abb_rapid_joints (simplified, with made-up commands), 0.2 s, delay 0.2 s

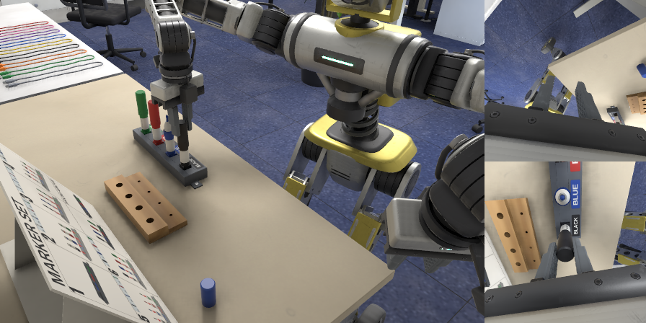R joints 125 62 -119 125 -75 84 -31, 349 -243 140, 0 0 -100, -100 1 0, 25. L joints 111 51 -104 71 -59 109 58, 453 322 210, -31 -22 -92, 58 -82 0, 35. Torso joints 342. Base. Camera 854 387 601, -62 -54 -57, -66 75 1
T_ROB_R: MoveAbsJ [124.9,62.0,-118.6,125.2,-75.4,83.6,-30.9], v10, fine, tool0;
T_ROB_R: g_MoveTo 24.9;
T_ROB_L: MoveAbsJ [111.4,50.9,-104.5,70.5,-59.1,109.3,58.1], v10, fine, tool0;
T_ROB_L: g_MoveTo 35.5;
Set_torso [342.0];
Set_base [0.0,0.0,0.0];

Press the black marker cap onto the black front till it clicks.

T_ROB_R: MoveAbsJ [124.3,61.8,-118.8,125.2,-76.0,83.1,-30.9], v20, fine, tool0;
T_ROB_R: g_MoveTo 37.9;
Set_base [0.1,-0.1,0.0];
